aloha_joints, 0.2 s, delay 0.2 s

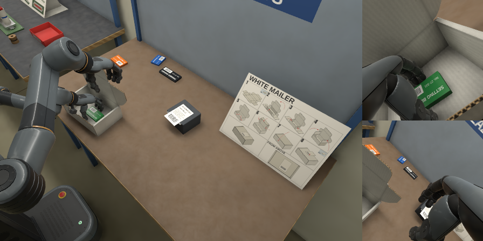R joints 34 82 -28 135 63 -70 47, 526 -211 1211, 0 0 -100, 97 25 0, 52, tips 17 13 123, 27 81 125, 6 81 124, -16 81 121. L joints 15 15 -56 90 -15 -71 71, 507 8 879, 1 0 -100, -99 -10 -1, 67, tips 17 -3 124, 27 -86 124, 6 -88 124, -16 -86 121. Torso joints 816. Base. Camera 285 -877 1811, 42 46 -78, 74 -68 0
[0.262, 0.260, -0.975, 1.577, -0.258, -1.241, 1.237, 0.70, 0.017, -0.003, 0.124, 0.027, -0.086, 0.124, 0.006, -0.088, 0.124, -0.016, -0.086, 0.121, 0.594, 1.425, -0.497, 2.348, 1.099, -1.213, 0.827, 0.54, 0.017, 0.013, 0.123, 0.027, 0.081, 0.125, 0.006, 0.081, 0.124, -0.016, 0.081, 0.121, 0.816, 0.000, 0.000, 0.000]

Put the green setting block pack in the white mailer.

[0.262, 0.264, -0.960, 1.635, -0.246, -1.291, 1.207, 0.53, 0.017, -0.014, 0.123, 0.027, -0.081, 0.124, 0.006, -0.084, 0.124, -0.016, -0.086, 0.121, 0.595, 1.425, -0.497, 2.347, 1.099, -1.213, 0.827, 0.54, 0.017, 0.013, 0.123, 0.027, 0.081, 0.125, 0.006, 0.081, 0.125, -0.016, 0.082, 0.121, 0.816, 0.000, 0.000, 0.000]
